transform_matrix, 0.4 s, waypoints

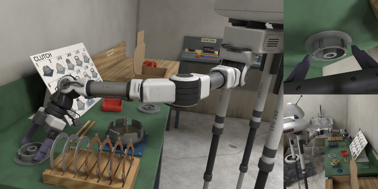R 1009 11 -6, 58 21 -79, -36 93 -1, 97. Base. Camera 954 712 424, -38 -86 -35, -92 38 6
matrix: -0.730 -0.359 0.581 1.009 -0.288 0.933 0.214 0.011 -0.619 -0.011 -0.785 -0.006; gripper: 0.097
base: 0.000 0.000 0.000

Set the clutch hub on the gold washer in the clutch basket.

matrix: -0.730 -0.359 0.581 1.009 -0.288 0.933 0.214 0.010 -0.619 -0.011 -0.785 -0.011; gripper: 0.057
